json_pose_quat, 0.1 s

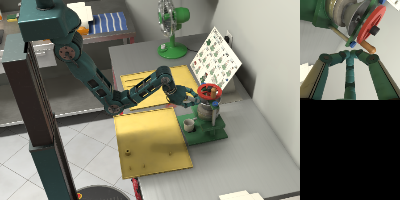R 610 -47 264, 85 3 -53, 53 2 85, 0, tips 0 -9 153, 7 4 153, -6 3 153. Base. Camera 179 -1266 1356, 13 75 -64, 98 -20 -4
{"arm": {"position": [0.610, -0.047, 0.264], "rotation": [0.337, 0.607, 0.629, 0.349], "gripper": 0.000, "thumb": [0.000, -0.009, 0.153], "index": [0.007, 0.004, 0.153], "middle": [-0.006, 0.003, 0.153]}, "base": [0.000, 0.000, 0.000]}

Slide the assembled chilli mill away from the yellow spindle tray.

{"arm": {"position": [0.609, -0.047, 0.250], "thumb": [0.000, -0.005, 0.151], "index": [0.002, 0.001, 0.150], "middle": [-0.001, 0.000, 0.150]}}
